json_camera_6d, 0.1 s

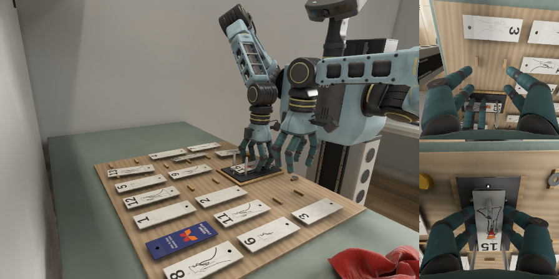R 148 76 812, -3 95 31, 54 28 -80, 44, tips 19 -30 131, 19 30 131, -19 30 131, -19 -30 131. L 214 57 643, -3 95 31, -81 16 -56, 56, tips 19 36 131, 19 -36 131, -19 -36 131, -19 36 131. Base. Camera 357, 3 -95 -31
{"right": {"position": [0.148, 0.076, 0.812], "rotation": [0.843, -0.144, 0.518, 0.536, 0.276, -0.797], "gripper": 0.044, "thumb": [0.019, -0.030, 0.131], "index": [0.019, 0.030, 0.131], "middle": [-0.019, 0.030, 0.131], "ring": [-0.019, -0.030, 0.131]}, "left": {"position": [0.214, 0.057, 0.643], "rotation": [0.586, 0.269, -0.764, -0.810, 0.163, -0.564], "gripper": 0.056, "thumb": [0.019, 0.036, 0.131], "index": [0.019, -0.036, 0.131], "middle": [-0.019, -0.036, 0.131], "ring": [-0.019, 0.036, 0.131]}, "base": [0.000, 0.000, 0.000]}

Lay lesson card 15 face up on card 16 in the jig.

{"right": {"position": [0.148, 0.077, 0.812], "rotation": [0.843, -0.144, 0.518, 0.537, 0.275, -0.798], "gripper": 0.041, "thumb": [0.019, -0.030, 0.131], "index": [0.019, 0.030, 0.131], "middle": [-0.019, 0.030, 0.131], "ring": [-0.019, -0.030, 0.131]}, "left": {"position": [0.214, 0.058, 0.643], "rotation": [0.505, 0.284, -0.815, -0.862, 0.129, -0.490], "gripper": 0.056, "thumb": [0.019, 0.036, 0.131], "index": [0.019, -0.036, 0.131], "middle": [-0.019, -0.036, 0.131], "ring": [-0.019, 0.036, 0.131]}, "base": [0.000, 0.000, 0.000]}
